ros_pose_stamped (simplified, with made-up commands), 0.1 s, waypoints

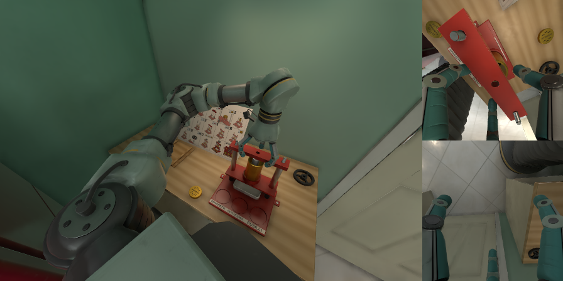R 399 -289 190, 0 0 -100, 37 93 0, 142, tips 0 -82 147, 71 41 147, -71 41 147. L 462 186 235, 3 2 -100, 98 19 4, 81, tips 0 48 147, 43 -25 147, -43 -24 147. Base. Head 44 39. Camera 88 58 595, 56 53 -64, 69 -72 0
right_pose: {position: {x: 0.3992, y: -0.2887, z: 0.1905}, orientation: {x: -0.189, y: -0.982, z: 0.001, w: 0.001}}
right_gripper: {position: 0.1421}
right_thumb: {thumb_x: 0.0000, thumb_y: -0.0818, thumb_z: 0.1467}
right_index: {index_x: 0.0707, index_y: 0.0408, index_z: 0.1467}
right_middle: {middle_x: -0.0707, middle_y: 0.0408, middle_z: 0.1467}
left_pose: {position: {x: 0.4615, y: 0.1864, z: 0.2353}, orientation: {x: 0.634, y: 0.773, z: 0.018, w: 0.006}}
left_gripper: {position: 0.0812}
left_thumb: {thumb_x: 0.0000, thumb_y: 0.0476, thumb_z: 0.1467}
left_index: {index_x: 0.0426, index_y: -0.0245, index_z: 0.1470}
left_middle: {middle_x: -0.0426, middle_y: -0.0244, middle_z: 0.1466}
base: {forward: 0.0000, left: 0.0000, turn_left: 0.000}
head: {pan: 0.761, tilt: 0.687}

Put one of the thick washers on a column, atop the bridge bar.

right_pose: {position: {x: 0.3993, y: -0.2884, z: 0.1905}, orientation: {x: -0.187, y: -0.982, z: 0.000, w: 0.002}}
left_pose: {position: {x: 0.4611, y: 0.1862, z: 0.2361}, orientation: {x: 0.634, y: 0.773, z: 0.015, w: 0.004}}
left_gripper: {position: 0.0788}
left_thumb: {thumb_x: 0.0000, thumb_y: 0.0477, thumb_z: 0.1465}
left_index: {index_x: 0.0405, index_y: -0.0237, index_z: 0.1468}
left_middle: {middle_x: -0.0405, middle_y: -0.0237, middle_z: 0.1464}
head: {pan: 0.750, tilt: 0.689}
